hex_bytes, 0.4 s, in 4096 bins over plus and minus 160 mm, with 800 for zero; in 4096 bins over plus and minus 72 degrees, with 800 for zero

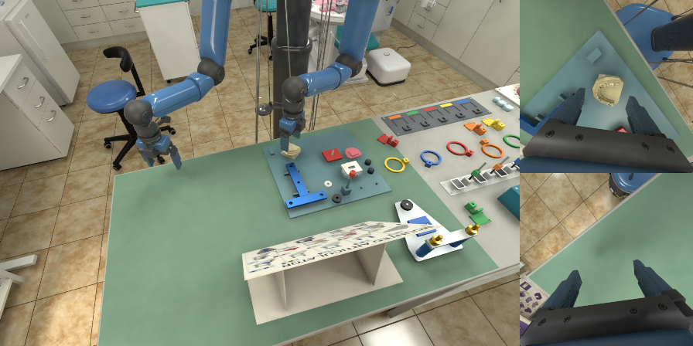R -366 675 586, 0 100 0, 99 0 -15, 94. L 89 684 688, 1 100 0, 58 0 81, 74. Base. Camera 761, -3 79 62, 100 4 0

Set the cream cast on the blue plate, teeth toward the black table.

8008008008008008000007F5812A1A7FF80E80E35D800800800
